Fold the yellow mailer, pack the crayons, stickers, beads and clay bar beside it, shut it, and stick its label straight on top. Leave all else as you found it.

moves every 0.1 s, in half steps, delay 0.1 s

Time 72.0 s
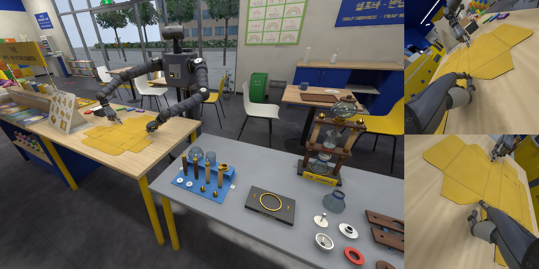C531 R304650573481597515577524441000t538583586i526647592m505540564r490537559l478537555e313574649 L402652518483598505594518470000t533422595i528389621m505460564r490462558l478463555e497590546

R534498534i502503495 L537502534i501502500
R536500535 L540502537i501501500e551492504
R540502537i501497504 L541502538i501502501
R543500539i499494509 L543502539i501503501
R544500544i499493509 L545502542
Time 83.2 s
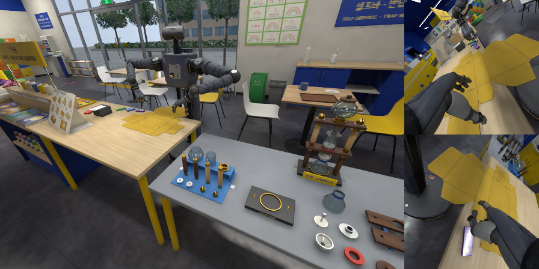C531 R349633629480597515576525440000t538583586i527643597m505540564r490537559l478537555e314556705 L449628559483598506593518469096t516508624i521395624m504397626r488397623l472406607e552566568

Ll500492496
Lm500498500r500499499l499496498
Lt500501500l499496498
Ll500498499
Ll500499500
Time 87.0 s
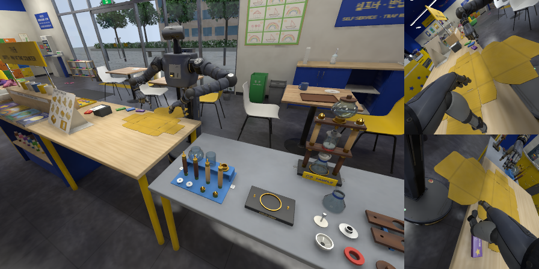C531 R350640639491599507577511438000t538583586i527643597m505540564r490537559l478537555e342595726 L443629554492598515591514460096t515512623i521394624m504394626r487393621l472397603e541573558

R500556579484502480500 L448510456519522482500
R502558581484500480500 L448510453520524484500
R506560568486500483500 L446512455519524485500
R511564550489500486500 L446514455517522484500
R516564526493500490500 L448514453517522484500
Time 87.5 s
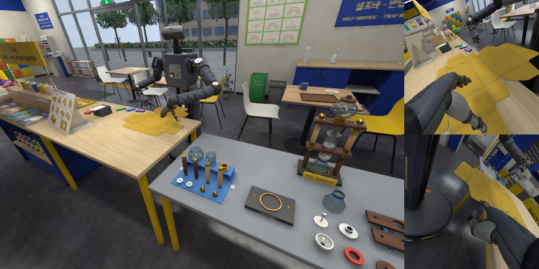C531 R352657657509599492577488437000t538583586i527643597m505540564r490537559l478537555e367596739 L429633542512593533582510443096t515512623i521394624m504394626r487393621l472397603e510582545

R523560504 L446512455517522484500
R527550488500500500500 L453516462516520485500
R530534483 L463522469512516486500
R532522481 L472528474507514490500
R537514478 L485536484504508493500
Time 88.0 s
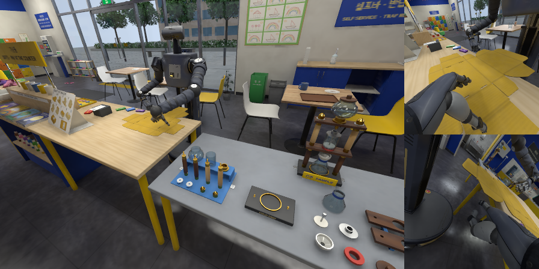C531 R360669655511599492576486437000t538583586i527643597m505540564r490537559l478537555e371601737 L418637533530585543571509431096t515512623i521394624m504394626r487393621l472397603e474583544

R542512474 L495544494
R530508483 L501540499
R513502493 L503528497499500501500
L501522499
L500520500
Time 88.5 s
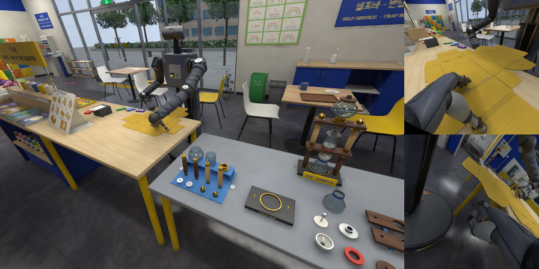C531 R366671651510599491576487437000t538583586i527643597m505540564r490537559l478537555e372604736 L417646532531584544571510430096t515512623i521394624m504394626r488393621l472397603e464585548

hold
L501514501
Lt498499500r497500501
Lt497499500
R500496500 Lt496499500
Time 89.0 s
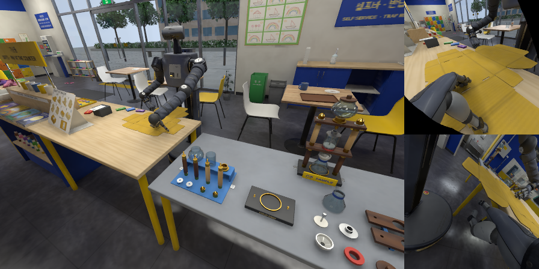C531 R366671652510599491576486437000t538583586i527643597m505540564r490537559l478537555e373604736 L417646532531585543571510430096t518513623i521394624m504394626r490393621l472397603e462585549

R501464501 Lr495500501
R503424503e499474520 Lt495498501
R499404499e494472520
R496400490i500501499 Lt495498500r494499500
R489402480i500502498 Lt494498500r494500500
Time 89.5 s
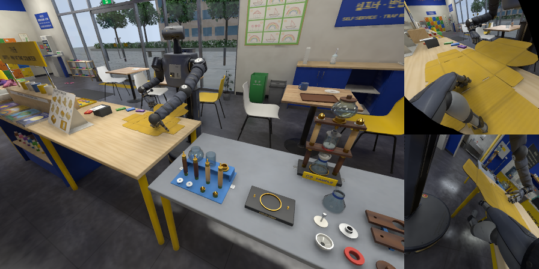C531 R366651652510599491576487437000t538583586i527643598m505540564r490537559l478537555e371598739 L417646532530585543571510430096t517513623i521394624m504394626r490393622l472397603e463585549

R483406470i499503497 Lr493500500
R477410458i499503497 Lt494498500
R473416451 Lr492501500
R469422444i499504495
R464430435 Lt493499500
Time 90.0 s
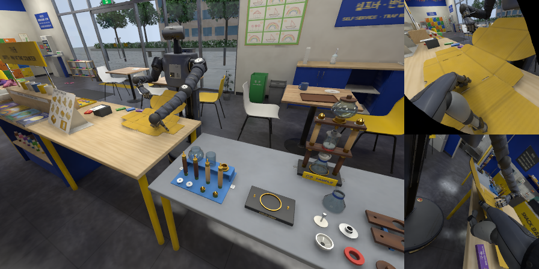C531 R360627641510599491577487437000t538583586i527645595m505540564r490537559l478537555e351596732 L417646532530585544571511430096t517512623i521394624m504394626r489392621l472397603e463585548

R458440429i498504495 Lr492502501
R456448424i498504495
R454458417i498504494 Lt493499499r492502502
R453468412i498503494 Lt492499499r494502502
R457480422i499503494 Lt492499499
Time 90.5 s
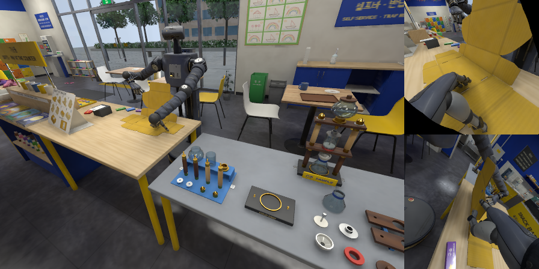C531 R348613620510599492577487437000t538583586i527648591m505540564r490537559l478537555e324583713 L417646532530585544571511430096t516512623i521394624m504394626r486392622l472397603e463585548

R462492434 Lt491499499r495502501
R464498438 Lt490499499r495503501
R457506431i499503494e488544432 Lt490498499r496503501
R453516418e501582411 Lt490498499
R453528412 Lt490497499
